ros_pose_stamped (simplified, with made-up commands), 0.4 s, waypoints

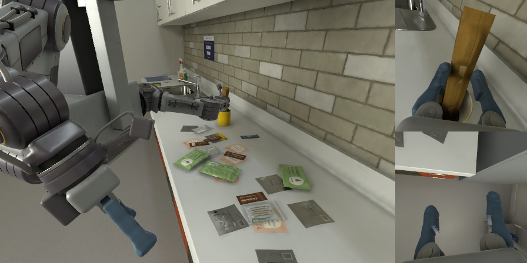R 344 -317 313, 48 10 -87, 74 -58 34, 72. L 256 766 159, -6 97 -22, 100 6 -1, 31. Base. Camera 488 -474 531, -29 86 -42, 95 30 -4
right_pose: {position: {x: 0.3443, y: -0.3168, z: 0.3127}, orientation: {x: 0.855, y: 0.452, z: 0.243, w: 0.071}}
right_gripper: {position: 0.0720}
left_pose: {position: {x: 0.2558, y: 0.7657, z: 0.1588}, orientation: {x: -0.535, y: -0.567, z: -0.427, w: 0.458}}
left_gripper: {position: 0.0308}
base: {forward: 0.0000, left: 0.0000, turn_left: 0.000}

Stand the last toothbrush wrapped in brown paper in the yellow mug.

right_pose: {position: {x: 0.3439, y: -0.3178, z: 0.3131}, orientation: {x: 0.855, y: 0.452, z: 0.243, w: 0.071}}
left_pose: {position: {x: 0.2551, y: 0.7637, z: 0.1556}, orientation: {x: -0.536, y: -0.569, z: -0.425, w: 0.456}}
left_gripper: {position: 0.0720}
base: {forward: -0.0001, left: 0.0001, turn_left: 0.000}
